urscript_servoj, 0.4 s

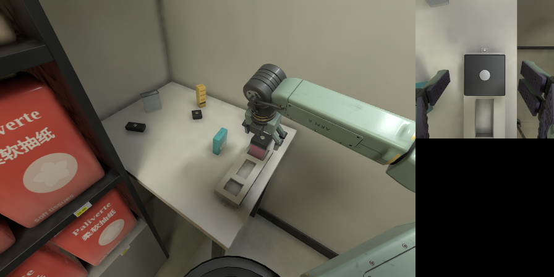R joints 60 104 -79 123 -96 88 82, 711 -6 103, 38 -12 -92, -31 -95 0, 94. Torso joints 618. Base. Head 18 45. Camera 234 25 530, 68 22 -70, 31 -95 0
servoj([1.0483, 1.8083, -1.3798, 2.1416, -1.6789, 1.5396, 1.4326])
rq_move(54)
set_torso([0.618])
set_base([0.000, 0.000, 0.0000])
set_head([0.3176, 0.7774])

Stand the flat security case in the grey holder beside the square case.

servoj([0.9283, 1.8607, -1.3289, 2.0520, -1.6102, 1.5638, 1.3827])
set_head([0.3185, 0.7761])
